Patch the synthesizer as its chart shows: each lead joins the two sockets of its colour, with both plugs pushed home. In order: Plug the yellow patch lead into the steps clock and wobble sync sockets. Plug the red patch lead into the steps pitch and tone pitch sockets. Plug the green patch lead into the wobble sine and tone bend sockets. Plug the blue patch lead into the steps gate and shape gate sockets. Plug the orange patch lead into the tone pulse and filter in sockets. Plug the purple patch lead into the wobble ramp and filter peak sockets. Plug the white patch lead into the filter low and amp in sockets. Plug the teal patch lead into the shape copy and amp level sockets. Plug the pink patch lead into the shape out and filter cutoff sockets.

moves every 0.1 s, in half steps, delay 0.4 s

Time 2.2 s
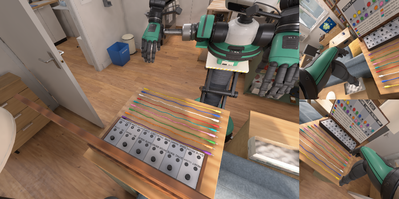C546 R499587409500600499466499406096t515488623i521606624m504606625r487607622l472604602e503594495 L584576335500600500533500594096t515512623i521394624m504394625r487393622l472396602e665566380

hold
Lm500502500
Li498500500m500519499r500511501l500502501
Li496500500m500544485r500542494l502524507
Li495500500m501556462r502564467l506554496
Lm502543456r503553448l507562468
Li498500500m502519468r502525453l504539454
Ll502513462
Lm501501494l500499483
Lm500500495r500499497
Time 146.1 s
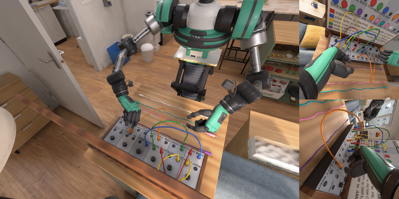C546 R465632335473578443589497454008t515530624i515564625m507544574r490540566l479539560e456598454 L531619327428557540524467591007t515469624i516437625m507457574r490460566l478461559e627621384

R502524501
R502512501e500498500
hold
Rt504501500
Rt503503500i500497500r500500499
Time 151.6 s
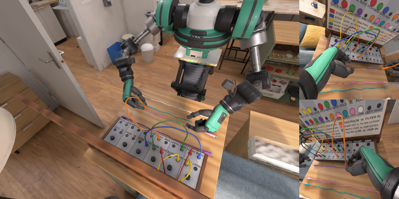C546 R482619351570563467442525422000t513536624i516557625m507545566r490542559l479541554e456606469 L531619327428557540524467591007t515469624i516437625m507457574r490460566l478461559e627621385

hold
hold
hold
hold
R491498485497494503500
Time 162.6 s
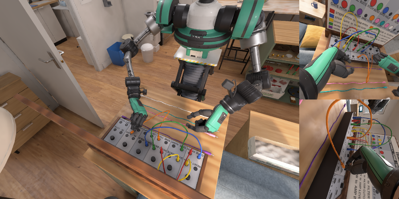C546 R469637333455564438576490436000t515540624i516553626m506544574r490541566l479539559e457603460 L531619327428557540524467591007t515469624i516437625m507457574r490460566l478461559e627621385

R497492497515500495500t500496500i499505500m500500501r500499500l501500500
R495486496523500492500t500490500i498511500m500500502r500500502l500500501
R495484496526500489500i498515501r500500502
R497484497524500488500l500500501
R498488499521500491500i500504499
R498490499515500495500
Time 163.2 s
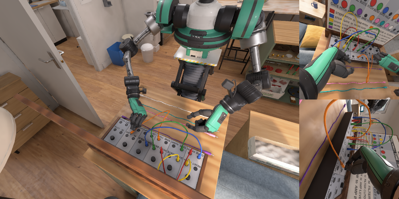C546 R468636333456568441576492435000t515539624i517551625m506544572r490540564l479539558e457601458 L531619327428557540524467591007t515469624i516437625m507457574r490460566l478461559e627621385

R498492499510500498500
R498496499505500498500
hold
hold
hold
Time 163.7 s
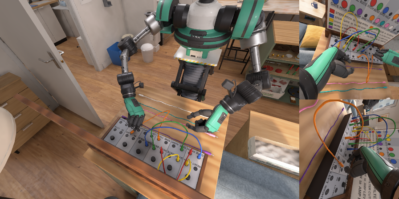C546 R468633332463582456576499434007t515531624i516563625m506544574r490540566l479539559e457596451 L531619327428557540524467591007t515469624i516437625m507457574r490460566l478461559e627621385

R501500503492500503500e493498512
R503504503482500508500
R504512506475500513500
R503518508471500514500
R504526506474500511500
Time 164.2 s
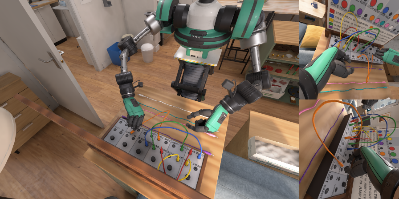C546 R468633332463582456576499434007t515531624i516563625m506544574r490540566l479539559e457595450 L531619327428557540524467591007t515469624i516437625m507457574r490460566l478461559e627621385

R505534504479500509500
R504532502
R502526501
R500516500
hold
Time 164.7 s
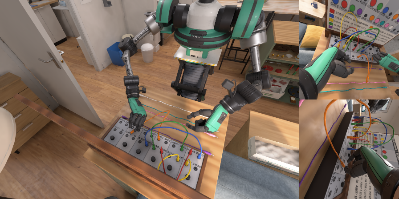C546 R468637333455567441576493435007t515531624i516563625m506544574r490540566l479539559e456600458 L531619327428557540524467591007t515469624i516437625m507457574r490460566l478461559e627621385

R498504499500500500500
Rt503499500
Rt503502500i500498500
Rt502504500i500496500
hold
Ri500496500
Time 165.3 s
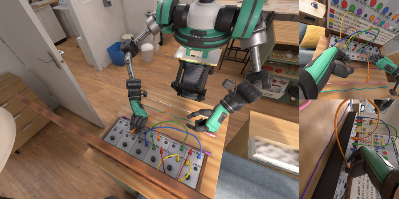C546 R469641333454564438576492435007t513531624i516563625m506544574r490540566l479539559e457603459 L531619327428557540524467591007t515469624i516437625m507457574r490460566l478461559e627621385

R500504500t502505500i500496500
Ri500496500
Rt502505500i500495500
Rt502502500i500498500
Rt503507498i501494498r500500499
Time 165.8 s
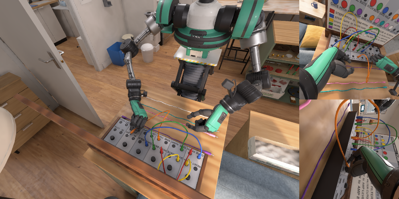C546 R468641333454564439576492435003t513533624i516558625m506544574r490540566l479539559e457603459 L531619327428557540524467591007t515469624i516437625m507457574r490460566l478461559e627621385

Rt503512496i502490496m500500497r500500497l500500498
Rt503515495i502488495l501500497
Rt503513496m500500497r500500497
Rt503513496i502487495m500500497r500500497l501501497
Rm500500497
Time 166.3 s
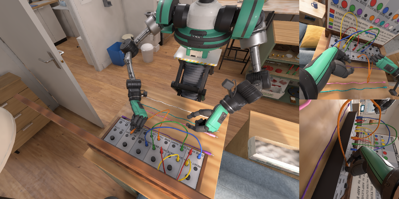C546 R468641333454564438576492435000t513535625i516556626m506544573r490540565l479539559e457603459 L531619327428557540524467591007t515469624i516437625m507457574r490460566l478461559e627621385

Rm500500497r500500497l500500498
R499502502m500500497r500500497l500500498
R499490502
R499478502m500500497r500501497l500501498
R504466506501506492500t503511497i502490497m500500497l500501498
R510464513504512484500t502507498i501493498
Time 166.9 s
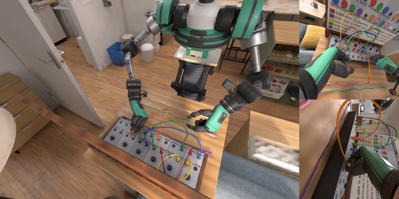C546 R469641333454564438576492435000t513536624i516556625m507544568r490540560l479539554e457603459 L531619327428557540524467591007t515469624i516437625m507457574r490460566l478461559e627621385

R512468514507516477500t502506498i501495498r500502500l500501500
R509472510507518473500i501494498m500500501r500501501
R506476507508520471500l500500501
R505478504509520469500m500500502
R504480506509520469500
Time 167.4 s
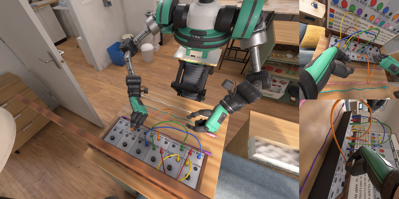C546 R470635335456569442571488431000t514536624i516556626m507544564r490541557l478541552e456603461 L531619327428557540524467591007t515469624i516437625m507457574r490460566l478461559e627621385

R504480506508520471500
R504482506508520471500
R502482505508520471500
R502484505510520472500
R504486506510520472500
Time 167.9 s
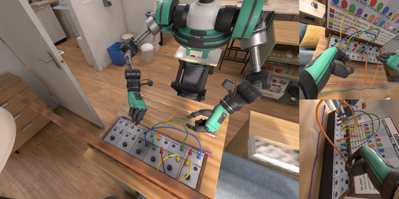C546 R472629338469584455552475418000t514535624i516556626m507544566r490542558l478541553e457604460 L531619327428557540524467591007t515469624i516437625m507457574r490460566l478461559e627621385

R503486508508520471500
R503486508508520471500
R503488508508520471500
R503490508508520471500
R503490508508520471500
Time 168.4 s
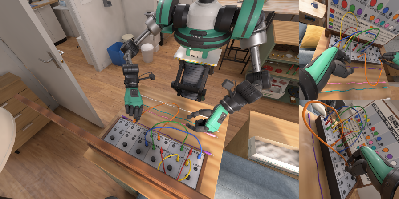C546 R473625340486593466527471408000t514535624i516556626m507544566r490542558l478541553e458604459 L531619327428557540524467591007t515469624i516437625m507457574r490460566l478461559e627621385

R501488507508520471500
R503490508509520469500
R503490508509520469500
R502492510508520471500e498500504
R502492510508520471500
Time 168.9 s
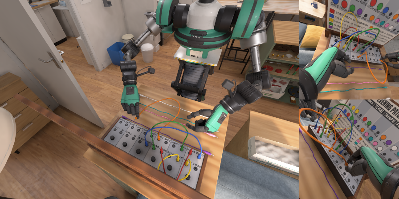C546 R475623342505596473504472404000t514535624i516556626m507544566r490542558l478541553e459606459 L531619327428557540524467591007t515469624i516437625m507457574r490460566l478461559e627621385

R502494510508520471500
R504494510508520471500
R506494511510520472500
R506494511510520472500
R504496510508520471500
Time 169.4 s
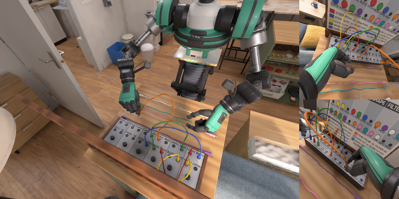C546 R477620344528593476479482404000t514535624i516556626m507544566r490542558l478541553e459606460 L531619327428557540524467591007t515469624i516437625m507457574r490460566l478461559e627621385

R506498511509520469500
R507500514509520469500
R505500513508520471500
R505502513508520471500
R507502514508520471500
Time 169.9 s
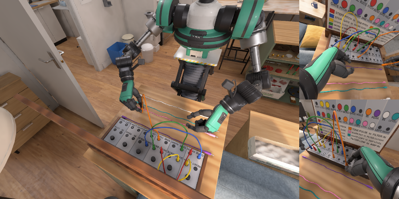C546 R479619347549584475458498409000t514535624i516556626m507544566r490542558l478541553e460609461 L531619327428557540524467591007t515469624i516437625m507457574r490460566l478461559e627621385

R507504514508518471500
R508502512508518471500
R507502509507516477500
R503502508505512483500
R502500505
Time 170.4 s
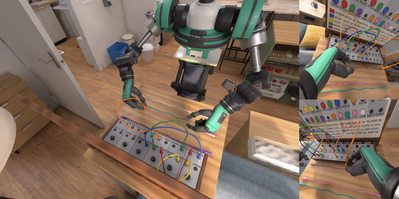C546 R481619351567567469443521421000t514535624i516556626m507544566r490542558l478541553e462613466 L531619327428557540524467591007t515469624i516437625m507457574r490460566l478461559e627621385

hold
R500498500500500500500
hold
hold
hold
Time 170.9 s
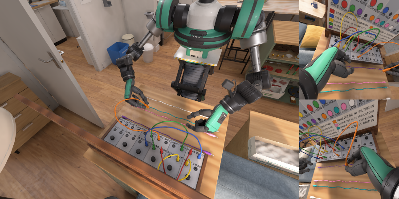C546 R483619353574557464439534428000t514535624i516556626m507544566r490542558l478541553e463615468 L531619327428557540524467591007t515469624i516437625m507457574r490460566l478461559e627621385

hold
R493498486496494505500
R483498469494488510500
R474498453491482516500
R467500443490478520500t501507499i501493498r500500501l501500501
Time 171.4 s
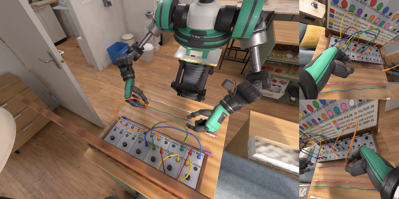C546 R483619353574557464439534428000t514535624i516556626m507544566r490542558l478541553e463615468 L531619327428557540524467591007t515469624i516437625m507457574r490460566l478461559e627621385

R467498439487476521500t501508498i501491497r499500500
R467498439486476523500t501509498i501490497m500500498r499500499l500501500
R466502441486476523500t502511497i502489496r500501498l500501498
R468510441486478523500t502512496i502488495m500501498r500501498
R471522440487478521500t502514496i502488495m500501498
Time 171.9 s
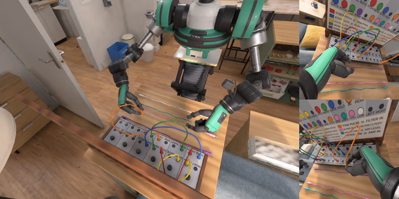C546 R476619340571565472449519416000t513535625i516556626m507544566r490542559l479541553e464610455 L531619327428557540524467591007t515469624i516437625m507457574r490460566l478461559e627621385

R473532445487478521500
R484544465491486516500r500500499
R495552487496494509500
R498544499
R499528502t503511496i502490496
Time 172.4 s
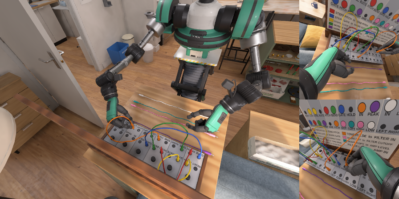C546 R468622326564574479466502406000t513535625i516555625m507545563r490543557l478542551e468603441 L531619327428557540524467591007t515469624i516437625m507457574r490460566l478461559e627621385

R499514502t503510497i501491497
Rt503506498i501495498
Rm500499502r500500501l500500501
Rr500500502l500499502
Rt501507498m500499503r500499502
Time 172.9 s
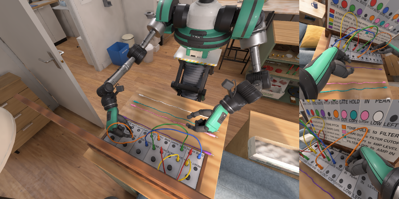C546 R466633323560577480471497404000t513536624i517555625m507545563r490543556l478542551e472601435 L531619327428557540524467591007t515469624i516437625m507457574r490460566l478461559e627621385

hold
R500500500503500499500
R501504498509500499500
R501504498513500501500
R500506500
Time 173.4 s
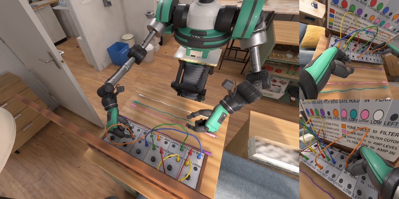C546 R466633323560577479471497404000t513535624i517556625m507544566r490542558l478541553e472601435 L531619327428557540524467591007t515469624i516437625m507457574r490460566l478461559e627621385

R500508500
R500506500
R500504500
R499506502
R500506500
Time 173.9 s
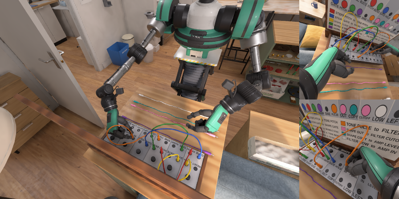C546 R466635323560578484471504404000t513535624i517556625m507544566r490542558l478541553e473599433 L531619327428557540524467591007t515469624i516437625m507457574r490460566l478461559e627621385

Rr500500501
Rt502508498i501493498r500501500
Rt502510497i501491497m500500499r500501499l501501499
Rt501511497i501490497m500501498r500501498
R499504502t501513496i501488496l500501498
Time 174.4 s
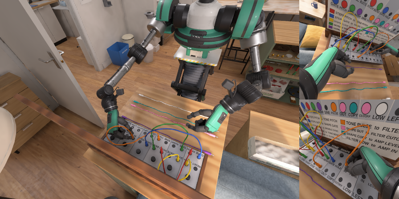C546 R466636323560578484471503405000t514535624i517556625m507544566r490542558l478541553e473599432 L531619327428557540524467591007t515469624i516437625m507457574r490460566l478461559e627621385

R499508502i502488496m500501498r500500498
R502510501
R502512501
R502514501m500500499
R500512500
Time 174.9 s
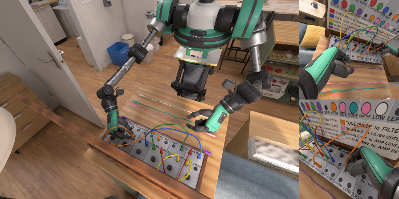C546 R466636323560578484470503405000t514536624i516555625m507545564r490543557l478542551e473599433 L531619327428557540524467591007t515469624i516437625m507457574r490460566l478461559e627621385

R500510500
hold
hold
hold
R500504504495500496500t500510497i501491497
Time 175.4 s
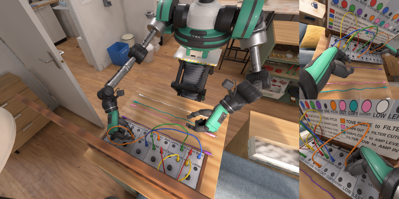C546 R466637323560578484471503404000t514536624i517555625m507545563r490542556l478542551e474599432 L531619327428557540524467591007t515469624i516437625m507457574r490460566l478461559e627621385

R500498506490500494500t500504499i500496499
R500492504t500499500i500501500
R504488502
R506484500t501498500i500501500
R506484500t501498500i500502500
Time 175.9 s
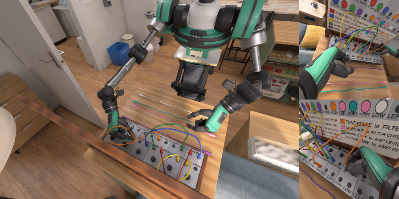C546 R466637323562577482471501404000t514536624i517555626m507545563r490542556l478542551e474600433 L531619327428557540524467591007t515469624i516437625m507457574r490460566l478461559e627621385

R503490499t501497500i500503500
R500496500t501498500i500504500m500500502r500499502l500499501
Rt500499500i499503500m500498504r500499504l500498504
Rt500501500m500498507l501497504
Rt500501500m500499504r500499506l501499505
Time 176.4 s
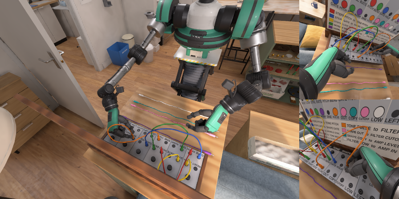C546 R467634323562576480470499404003t514533625i517557626m507545563r490542556l478542551e473602435 L531619327428557540524467591007t515469624i516437625m507457574r490460566l478461559e627621385

Rm500498504
Rt500504500i500496500m499500506r500499506l500500504
R502500501t500506500i500494500
R502500501501498498500
R502502501t501505500i501494500m500501501
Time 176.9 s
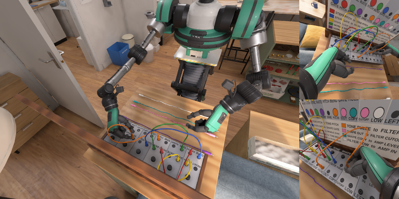C546 R467634323562576480471499404005t515532625i516561626m507543569r490541562l479539556e473601435 L531619327428557540524467591007t515469624i516437625m507457574r490460566l478461559e627621385

Rt501502499i501497499
R502502501t501506498i501493497m500500499r500500499
R500504500t501510496i502489495m500500497r500500497l501501498
R500510500t501515495i502486494
R500514500m500500497r500500497l501501497
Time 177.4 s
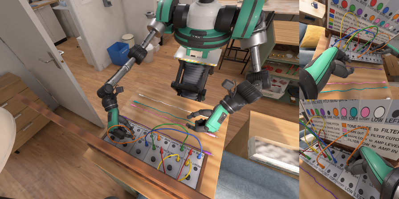C546 R467634323563575481471500404000t515537625i516556627m506543574r490540566l478539559e473601435 L531619327428557540524467591007t515469624i516437625m507457574r490460566l478461559e627621385

R500520500m500500497r500500497
R500524500m500500497l500500498
R500528500t500514496m500500497r500500497l500500498
R498530499
R497524501m500500497r500500497l500501498
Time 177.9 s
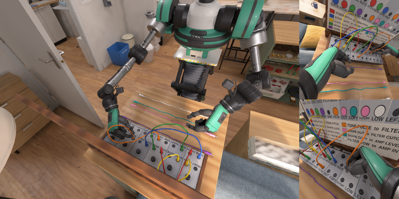C546 R467635323563575481471499404000t516538624i516554626m506544571r491540563l479540557e473601434 L531619327428557540524467591007t515469624i516437625m507457574r490460566l478461559e627621385

R497522503
Rm500500497r499501497l500501498
R498522504
R500522504m500501497l500501498
R503520503
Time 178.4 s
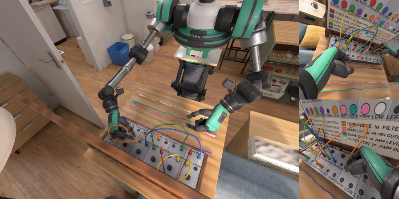C546 R467636323564575480471499404000t517538625i516554626m506544567r491540559l479541554e474601433 L532619327428557540524467591007t515469624i516437625m507457574r490460566l478461559e627621385

R501514503r500502499
R499508502502500501500
R500506500
hold
hold
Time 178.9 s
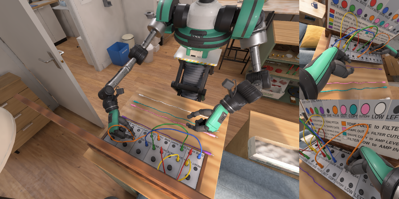C546 R467636323563575480471499404000t517538625i516554626m506545563r490541557l478542551e474601434 L531619327428557540524467591007t515469624i516437625m507457574r490460566l478461559e627621385

R490502504i502487496 L501502498500502496500
R481494509t500508497i502492497m500500502r500499502l500499501 L504504495497502492500
R479478519t499499499i500501499m500499507r500498507l501498505 L507508494492504488500
R483462532502502501500t499493500i499507499m500500507r500498508e469508539 L506510496489506485500
R503456555501502503500t499490501i498510500m500499505r500499507l500499504 L508510497485508479500
R528462574502500505500m500500502r500500504 L513512495483508473500
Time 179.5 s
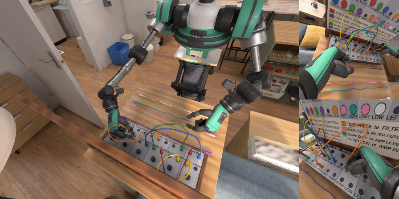C546 R467636323563575481471499404000t516538625i516555626m506545563r490543556l478542551e473601434 L532619327429558540524467591007t515469624i516437625m507457574r490460566l478461559e627621384

R538472585503500508500m500500502l500500502 L516514492483510473500
R540478588506500511500i500501500m500500502 L515516489483510473500
R535486584508502516500m500500502l500500502 L513518490483510473500
R525490575511502522500m500500502 L512516492483508473500
R508494560513502527500m500500502 L512516492483508473500
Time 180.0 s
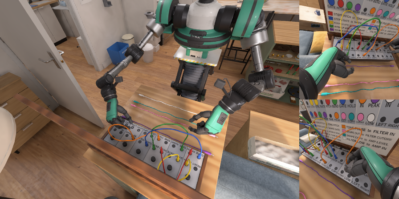C546 R466628335561577481470500405006t515532625i515562625m506544570r490540565l478540556e466606448 L534622325442573536524473593007t515469624i516437625m507457574r490460566l478461559e628617381

R489496543514504529500 L512516492483510473500
R477496529513504531500l501499501 L512518492483510473500
R474496522513504531500 L514518493483510473500
R477500514513504531500 L514518493483510473500
R481504509513504531500 L512518492483508473500
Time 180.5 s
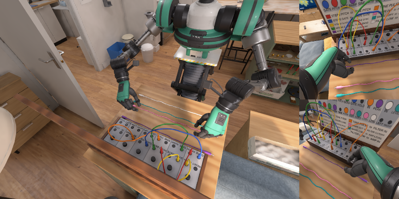C546 R473624356545588486467501406008t515531625i515563625m506544573r490541566l478540559e458608467 L539628322466590527527482595007t515469624i516437625m507457574r490460566l478461559e628613377

R482510508513504531500 L512518492481508473500
R482516506513504531500 L514518493481510473500
R483524504515506532500 L514518493483510473500e501488492
R486528503512506533500 L512520492483510473500e499488493
R485532505512504533500 L512520492483508473500
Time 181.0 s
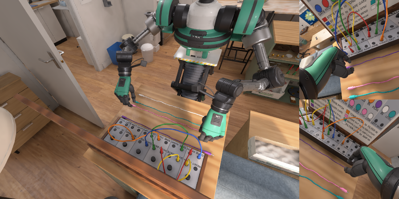C546 R466625362517599496462503407008t515531625i515563625m506544574r490540566l479539559e455604467 L544633319492599514532490594007t515469624i516437625m507457574r490460566l478461559e627610374

R482534506513504531500 L513520495483508473500
R480540507513504531500 L513522495483510473500
R481544505511504531500 L513520495485510474500
R483540504509504525500 L510516496487508479500
R488530504508504518500 L506510496489506485500
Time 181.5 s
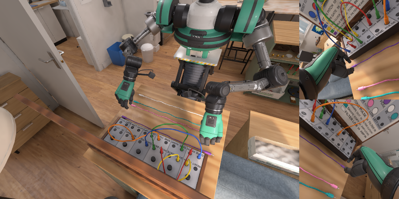C546 R460632364487599508457502410008t515531625i515563625m506544574r490540566l479539559e456603462 L548638316517598496539496592007t515469624i516437625m507457574r490460566l478461559e627607372

R495516502504502510500 L503504497
hold
hold
hold
R501500498504498506500t500494500i499505500 L499502502496500494500t500507500i499493500
